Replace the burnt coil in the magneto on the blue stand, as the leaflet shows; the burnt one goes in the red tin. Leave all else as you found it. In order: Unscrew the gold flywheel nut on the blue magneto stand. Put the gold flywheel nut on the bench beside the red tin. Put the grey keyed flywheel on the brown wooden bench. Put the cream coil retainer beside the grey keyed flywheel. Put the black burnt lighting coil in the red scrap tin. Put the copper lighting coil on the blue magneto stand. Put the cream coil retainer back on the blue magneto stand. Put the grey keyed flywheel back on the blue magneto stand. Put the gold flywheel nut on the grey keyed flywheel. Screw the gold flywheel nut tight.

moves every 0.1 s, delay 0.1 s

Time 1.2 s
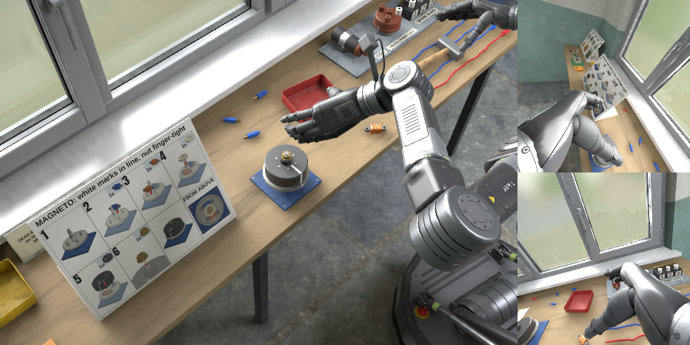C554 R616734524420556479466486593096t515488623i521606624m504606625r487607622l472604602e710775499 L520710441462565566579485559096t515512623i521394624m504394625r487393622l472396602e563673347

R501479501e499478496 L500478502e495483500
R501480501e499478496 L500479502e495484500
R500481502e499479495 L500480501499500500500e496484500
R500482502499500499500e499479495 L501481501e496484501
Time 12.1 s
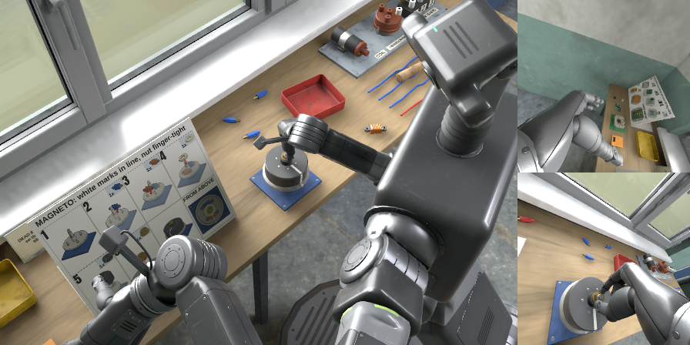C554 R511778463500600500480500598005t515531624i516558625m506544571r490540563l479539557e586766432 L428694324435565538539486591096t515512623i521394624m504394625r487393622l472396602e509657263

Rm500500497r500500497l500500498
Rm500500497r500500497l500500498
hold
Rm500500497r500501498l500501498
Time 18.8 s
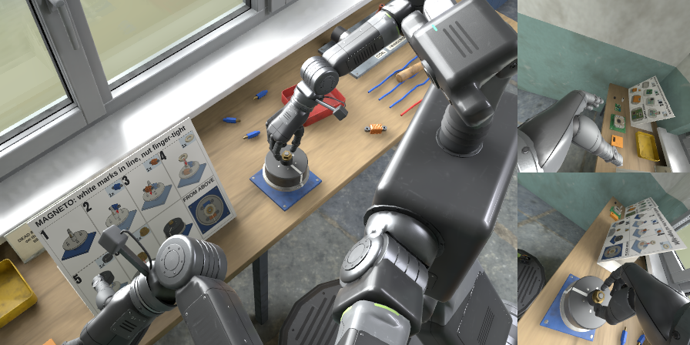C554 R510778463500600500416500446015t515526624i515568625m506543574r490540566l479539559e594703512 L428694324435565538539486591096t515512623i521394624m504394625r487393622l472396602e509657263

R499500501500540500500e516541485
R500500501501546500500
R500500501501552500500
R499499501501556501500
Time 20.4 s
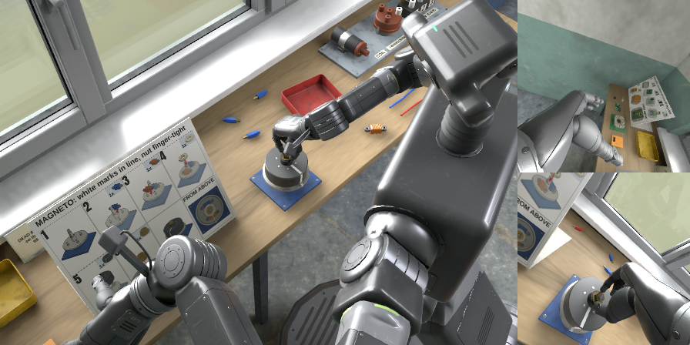C554 R511778463500600500430500571010t515529624i515564625m506543574r490540566l479539559e590736495 L428694324435565538539486591096t515512623i521394624m504394625r487393622l472396602e509657263

R500500501500483500500t500498500i500496500
R500500501500466500500t500501500i500498500
R500500501500454500500t500507498i501493497m500500498r500500498l500500499
R500500501500450500500t501514496i502487495m500500497r500500497l501500497e520460523
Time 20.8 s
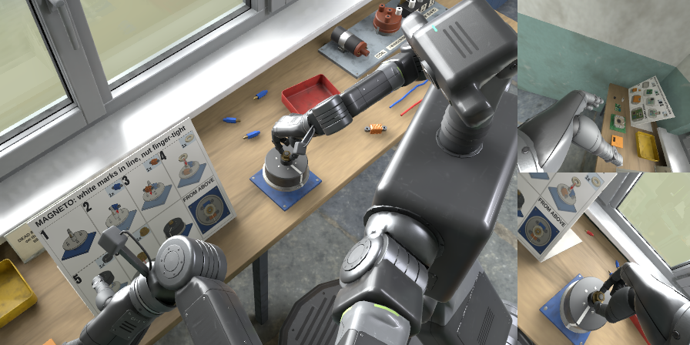C554 R510778463500600500414500551009t515529624i515561626m506543574r490540566l479539559e595730499 L428694324435565538539486591096t515512623i521394624m504394625r487393622l472396602e509657263

R500499500499451500500t501515496i503485495m500500497
R500499500499453500500m500500497r500500497
R500499500499456500500m500500497r500500497l500500498e496470512
R500499501499460500500i502485494m500500497l500500498
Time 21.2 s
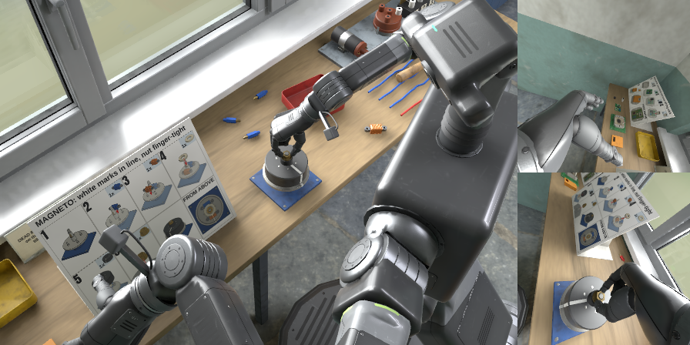C554 R510778463501600501402501482006t516531624i516561625m506544571r490540563l479539557e600716507 L428694324435565538539486591096t515512623i521394624m504394625r487393622l472396602e509657263

R500499501499463500500m500500497r500500497l500500498
R500499501499463500500m500500497l500501498
R500499501499461500500i502485495m500500497r500501497l500501498
R500499501499459500500
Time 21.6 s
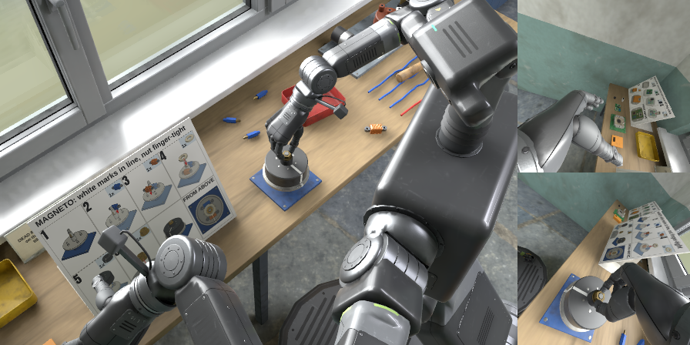C554 R510778463500600501426501432006t516531624i516561625m507544567r490540560l479540554e595708510 L428694324435565538539486591096t515512623i521394624m504394625r487393622l472396602e509657263

R500499501499455500500m500500497r500501498l500501498
R501499500500451500500
R501499500500449500500
R500499500500449499500m500501499r499501499l500501499e455502489
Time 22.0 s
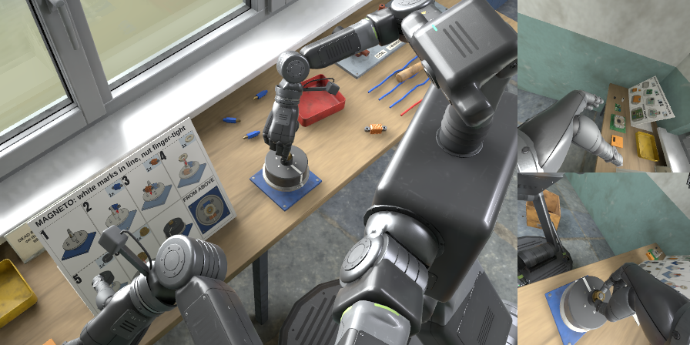C554 R510778463499600501482500402006t516532624i515561625m507544564r491541557l478541552e583711508 L428694324435565538539486591096t515512623i521394624m504394625r487393622l472396602e509657263

R501499501500449499500
R501499501500449499500
R501499501500448500500e457493484
R501499501501449500500
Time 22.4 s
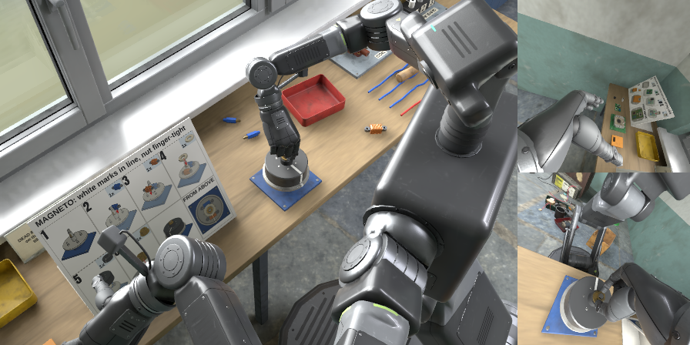C554 R510778463500600500554500416006t515532624i515561625m507545563r490542556l478542551e564712503 L427694324435565538539486591096t515512623i521394624m504394625r487393622l472396602e509657263

R501499501501450500500e468491485
R501499501500449500500
R501499501500449500500e473483488
R501499502501452500500e475476490
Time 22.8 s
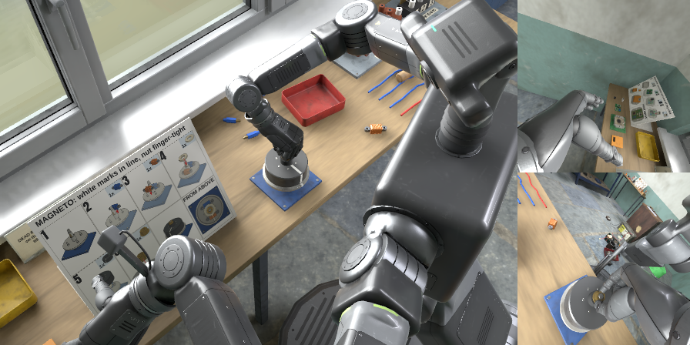C554 R511778463499600500597500476006t515532624i515561625m507545563r490542556l478542551e551708497 L427694324435565538539486591096t515512623i521394624m504394625r487393622l472396602e509657263

R500499502501470500500
hold
hold
hold
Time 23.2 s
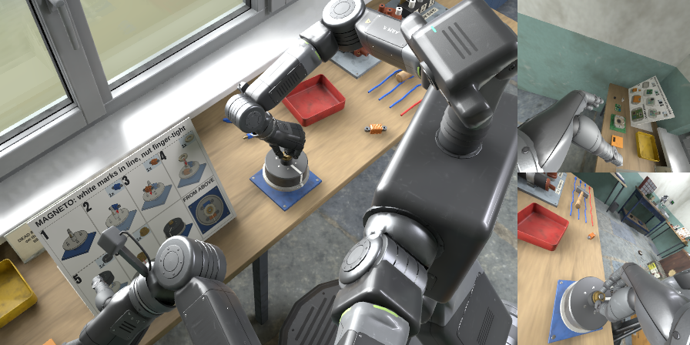C554 R511778463500600500598500522006t514532624i515561625m507545563r490542556l478542551e544702495 L428694324435565538539486591096t515512623i521394624m504394625r487393622l472396602e509657263

R500499501t501506498i501492497
R500499501500505500500t501500500i500501500
R500499501499523500500t501499500
R500499501499542501500t501499500i500502500e514505509
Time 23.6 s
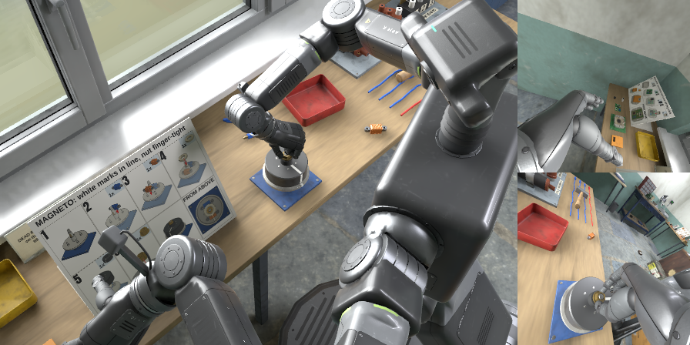C554 R511778463500600501598500520007t514531624i515562625m507545563r490542556l478542551e544702495 L428694324435565538539486591096t515512623i521394624m504394625r487393622l472396602e509657263

R500500500500552501500t500498500i500502500
R500500500500556500500t500497500i500502500
R501500500499556500500t500497500i500503500e532505518
R500499500499554501500
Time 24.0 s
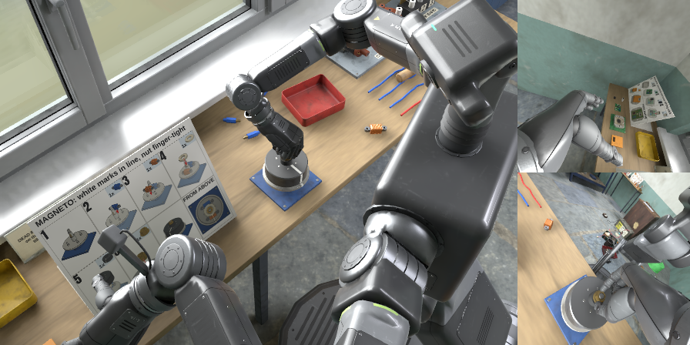C554 R510778463500600501588500452011t514529624i515565626m507545563r490542556l478542551e552705499 L427694325435565538539486591096t515512623i521394624m504394625r487393622l472396602e509657263

R500499500499554501500m500500501r500500501l500500501
R501500501499555500500m500499505r500499504l501498503e545500518
R501500501500555500500m500500506l501497504
R501500501500554501500t501499501m500500506r500499507l500499503
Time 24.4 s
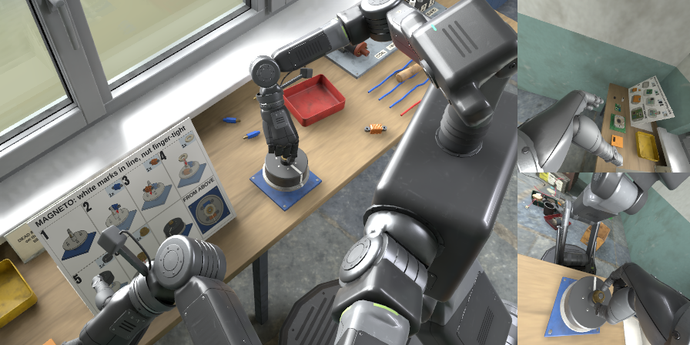C554 R510778463501600501526500403014t514527624i515567626m507545564r490542558l478542552e569706507 L427694324435565538539486591096t515512623i521394624m504394625r487393622l472396602e509657263

R501499501500551502500m499501504l500499502e542492510
R500499501500548501500r500500504l500500502
R500499500500542501500m500500502r500500502
R501500499499537501500m500500502r500500502l500500502
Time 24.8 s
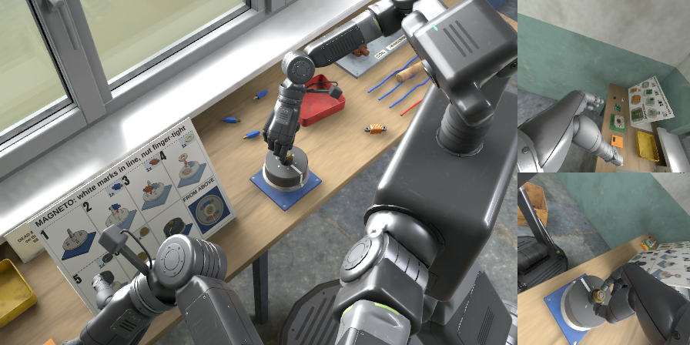C554 R510778463501600501453502412015t515526625i515568626m506545570r490540564l478540556e586703511 L428694324434565538539486591096t515512623i521394624m504394625r487393622l472396602e509657263

R501499499499534501500
R501500500500533500500m500500502l501500502
R500500500500533500500
R499499500500534501500
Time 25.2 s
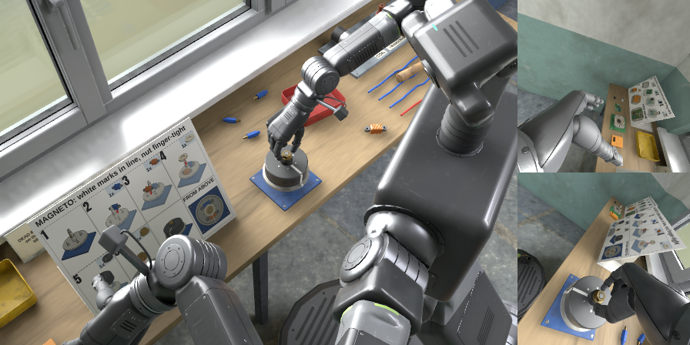C554 R511778463501600501415501447015t515526625i515568626m506545572r490540566l478539558e594702512 L428694324435565538539486591096t515512623i521394624m504394625r487393622l472396602e509657263

R500499501500535501500m500499501l500500501
R500500502500540500500
R499500501500546500500
R499500501501552500500
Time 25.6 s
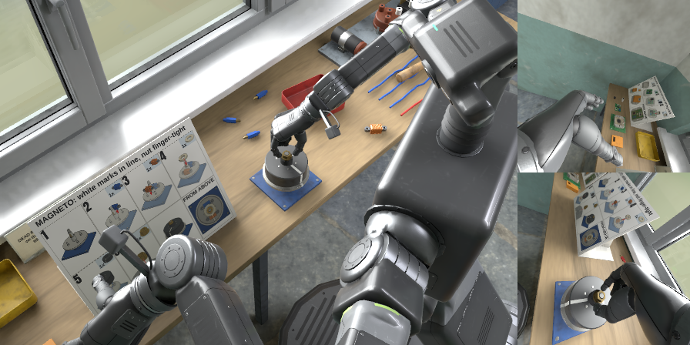C554 R511778463501600500400501497015t515526625i515568626m506544574r490540566l479540559e597710509 L428694324435565538539486591096t515512623i521394624m504394625r487393622l472396602e509657263

R499500501501555500500
R499500501501555500500e463540476
R500500500501554500500
R501499500501537499500
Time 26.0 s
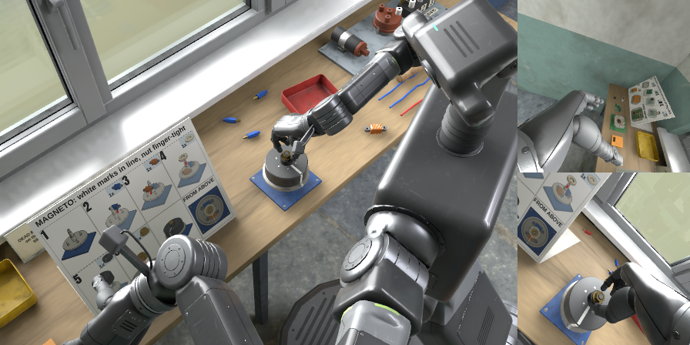C554 R511778463500600499427500568015t515526625i515568626m506543574r490540566l478540559e587726502 L428694324435565538539486591096t515512623i521394624m504394625r487393622l472396602e509657263

R501500500501516499500
hold
hold
hold
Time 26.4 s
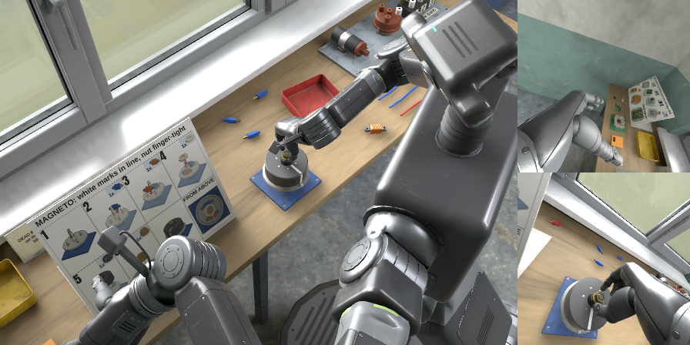C554 R511778463499600500453500588015t515526625i515568626m506543574r490540566l478540559e580733496 L428694324435565538539486591096t515512623i521394624m504394625r487393622l472396602e509657263

hold
Rt500506500i500495500
R500500501500499499500t500507500
R500500501i500494500
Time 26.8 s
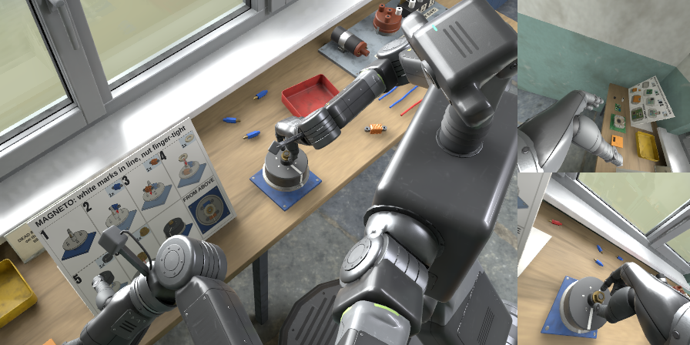C554 R511778463500600500453500588013t515527625i515567626m506543574r490540566l478540559e579733496 L428694324435565538539486591096t515512623i521394624m504394625r487393622l472396602e509657263

R500500501499498500500i500494500
R500500501499497500500t500501499i501494500
R500500501500493500500t500506498i500496498
R500500501500478500500t501512496i502491496m500500498r500500498l501500499e514483515
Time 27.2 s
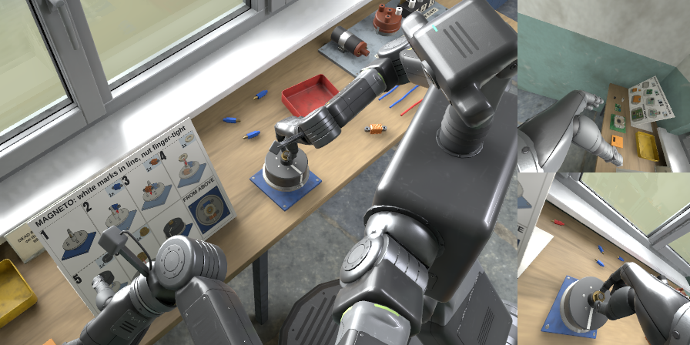C554 R511778463500600500451500587007t515530625i515562626m506543574r490540566l478540559e580733496 L428694324435565538539486591096t515512623i521394624m504394625r487393622l472396602e509657263

R500500501500462500500t501518495i502486495m500500497r500500497l501500497
R500500502500451500500t501518495i502484495
R500500502499446500500i502485495m500500497r500500497
R500500502499447500500m500500497r500500497l500500498e528461518
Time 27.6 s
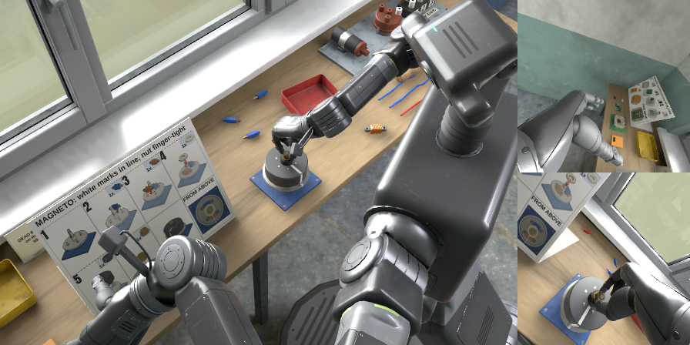C554 R511778463501600501416500554005t516532625i515561625m506544572r490540564l479540557e589723504 L428694324435565538539486591096t515512623i521394624m504394625r487393622l472396602e509657263

R500500501499449500500m500500497l500500498
R500500501499454500500m500500497r500500497l500501498
R500500501499460500500e495468510
R500500501499462500500m500500497r500501497l500501498e482462510
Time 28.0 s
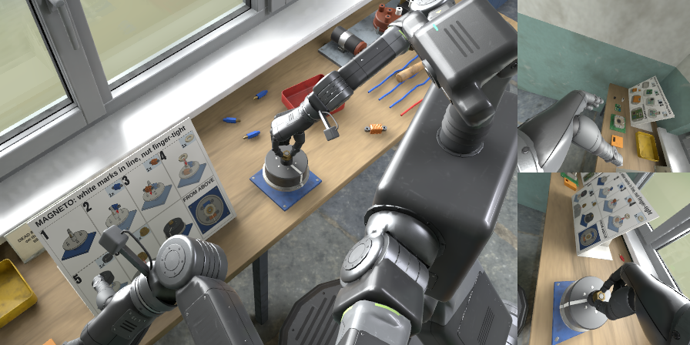C554 R511778463501600501401501484005t516533625i515561625m507544568r490540561l479540555e597709510 L428694324435565538539486591096t515512623i521394624m504394625r487393622l472396602e509657263

R500500501499466500500e477464507
R499500502499470500500i503484494m500500497r500501498l500501498
R499500502500471500500
R500500501500470500500m500501498r500501498l500501498e484498499
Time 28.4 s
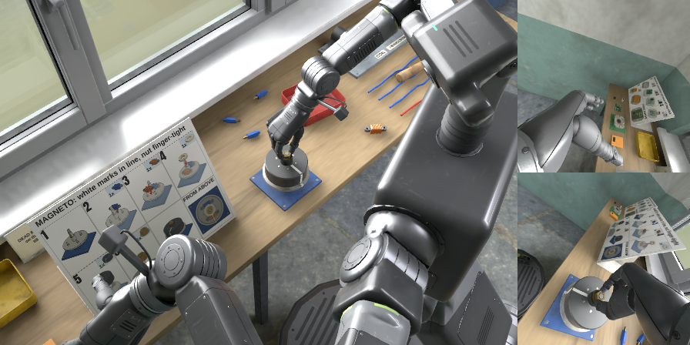C554 R510778463500600500422500438005t516533625i515561625m507544565r490541558l478541552e589695513 L428694324434565538539486591096t515512623i521394624m504394625r487393622l472396602e509657263

R500500501500464499500
R500500501500459499500
R500500500499453500500t499515495r499501499e470510493
R500500500499449500500
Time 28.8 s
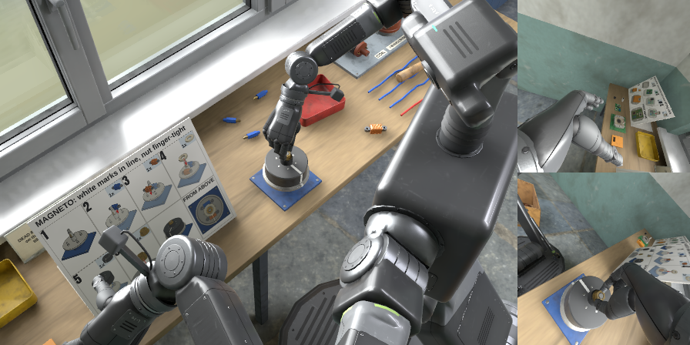C554 R510778463500600501461501408005t516533625i516562625m507545563r490542556l478542551e581697512 L428694324435565538539486591096t515512623i521394624m504394625r487393622l472396602e509657263

R500500500500445500500e455506486
R500500500501444500500
R500500500501445499500e453500480
R500500500501445499500
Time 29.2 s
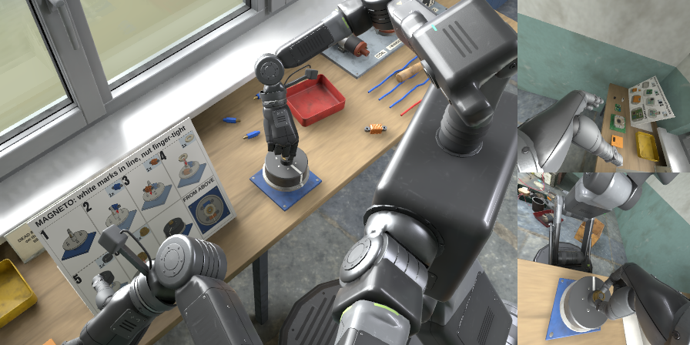C554 R510778463499600500537500407005t516533625i516562625m507545563r489542556l478542551e564699507 L428694324435565538539486591096t515512623i521394624m504394625r487393622l472396602e509657263

R501500501501445500500
R501500501501444500500e466495479
R501500501501444500500
R501500501501444500500e475491483
